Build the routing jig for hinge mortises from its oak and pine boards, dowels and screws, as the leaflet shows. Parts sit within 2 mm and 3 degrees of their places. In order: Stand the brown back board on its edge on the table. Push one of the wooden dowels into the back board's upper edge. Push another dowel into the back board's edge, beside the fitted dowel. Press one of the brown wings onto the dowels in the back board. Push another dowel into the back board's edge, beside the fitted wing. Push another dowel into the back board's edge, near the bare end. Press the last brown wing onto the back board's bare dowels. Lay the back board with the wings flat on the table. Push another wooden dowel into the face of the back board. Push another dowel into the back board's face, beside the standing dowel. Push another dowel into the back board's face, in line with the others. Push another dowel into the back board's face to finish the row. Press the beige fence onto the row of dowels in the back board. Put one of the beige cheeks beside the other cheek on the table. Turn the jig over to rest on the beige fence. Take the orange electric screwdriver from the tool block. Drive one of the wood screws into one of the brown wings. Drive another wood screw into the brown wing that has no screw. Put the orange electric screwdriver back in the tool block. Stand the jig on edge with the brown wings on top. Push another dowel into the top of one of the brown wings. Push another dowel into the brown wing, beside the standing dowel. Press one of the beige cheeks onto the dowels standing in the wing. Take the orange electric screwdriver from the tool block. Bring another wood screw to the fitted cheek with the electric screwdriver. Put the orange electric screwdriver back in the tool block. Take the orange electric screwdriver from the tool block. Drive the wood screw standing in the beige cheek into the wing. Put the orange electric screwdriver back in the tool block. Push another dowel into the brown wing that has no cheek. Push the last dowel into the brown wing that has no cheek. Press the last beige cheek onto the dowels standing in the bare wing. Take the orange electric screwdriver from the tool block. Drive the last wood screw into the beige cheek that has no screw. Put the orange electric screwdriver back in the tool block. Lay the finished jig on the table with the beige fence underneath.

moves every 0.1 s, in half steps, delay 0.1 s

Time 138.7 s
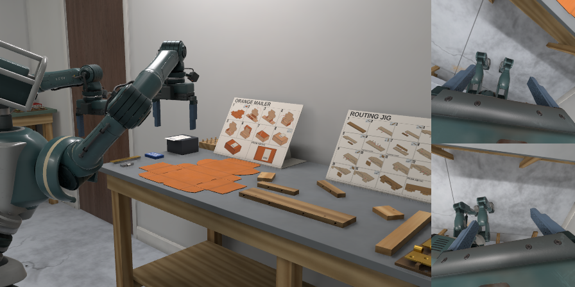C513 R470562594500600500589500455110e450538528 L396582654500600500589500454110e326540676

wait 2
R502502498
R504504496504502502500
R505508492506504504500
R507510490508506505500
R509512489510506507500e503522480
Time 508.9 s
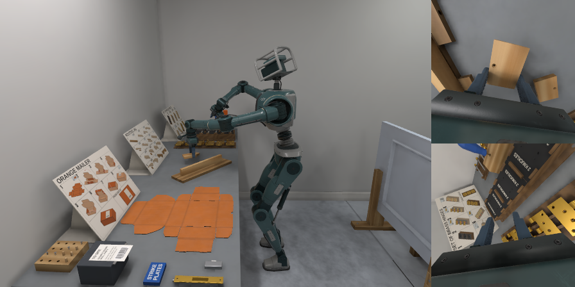C518 R493621794468571563564565459040e556558815 L459660678501600499466501594057e515594630

L493562515501510501500
L496550504
L499526499
hold
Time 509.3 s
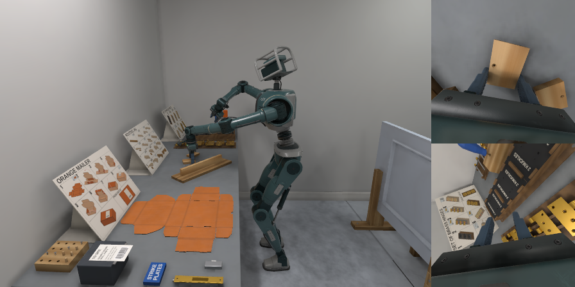C518 R493621794468571563564565459040e556558815 L457672683500600500474500596057e516599640

L501506499
hold
L501506499500500500523
hold
hold
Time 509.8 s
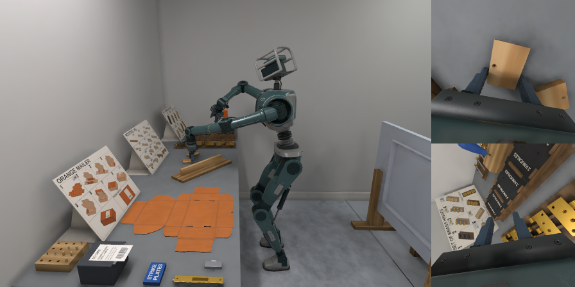C518 R493621794468571563564565459040e556558815 L457672683500600500474500597066e516600640

hold
L500498497
L500482497
L499458499
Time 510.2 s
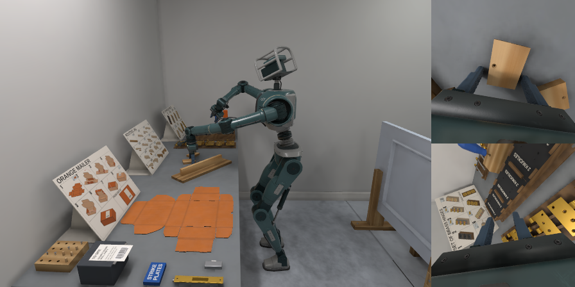C518 R493621795468571563564565459040e556558815 L457672683500600500474500597080e516600640

L500434500
L500424500
L501426501
L500434500
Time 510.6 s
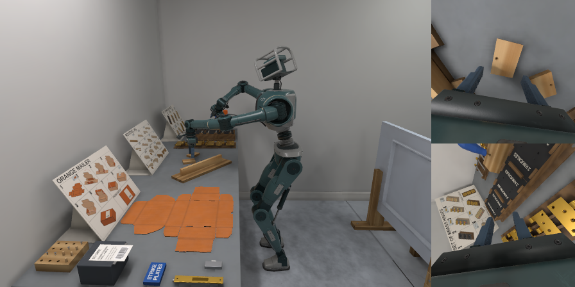C518 R493621794468571563564565459040e556558815 L457659683499600500474500596080e515594636

L500444500
L500458500
L501478501
L500492500
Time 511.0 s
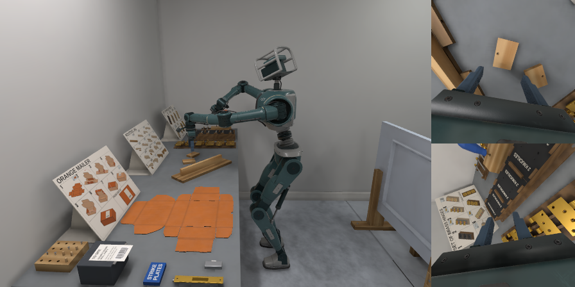C518 R493621794468571563564565459040e556558815 L457649683499600500474500596080e514588634

hold
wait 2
B500504503
B500511509
B500519516
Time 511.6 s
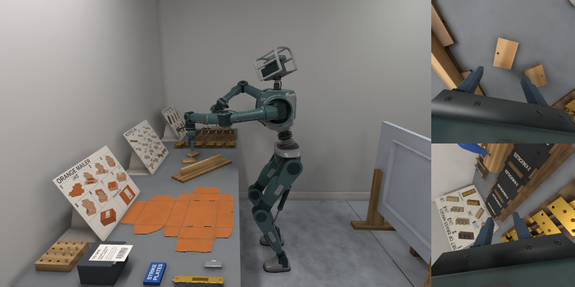C518 R493621794468571563564565459040e555558814 L457648683500600500474500596080e514588633

B500525521
B500530525
B499532527
B499533528
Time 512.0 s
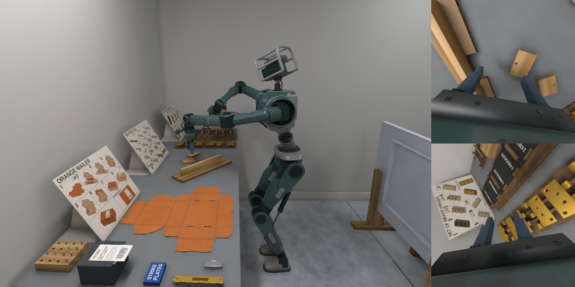C518 R487621780465571561566565462040e548558801 L457648667500600500469500595080e517588618

B499533528
B500531526
B500526522
B500520517
